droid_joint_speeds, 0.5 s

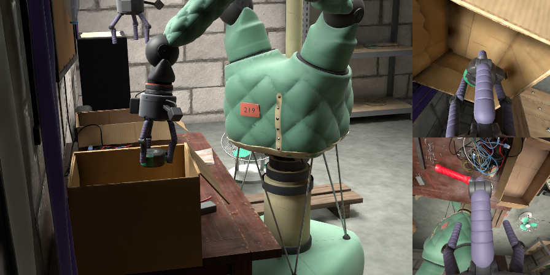R joints 31 -10 6 128 -23 49 -17, 289 -402 417, 0 0 -100, 0 -100 0, 102. L joints -17 68 -4 75 -37 40 -46, 672 -26 218, 21 0 -98, -98 -2 -21, 63. Torso joints 101. Camera 1621 764 639, -79 -54 -29, -55 83 -2

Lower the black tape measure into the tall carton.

[0.00, 0.00, 0.00, 0.00, 0.00, 0.00, 0.00, 0.00, 0.13, 0.47, 0.07, -0.41, -0.14, -0.15, 0.04, 0.50, 0.000]
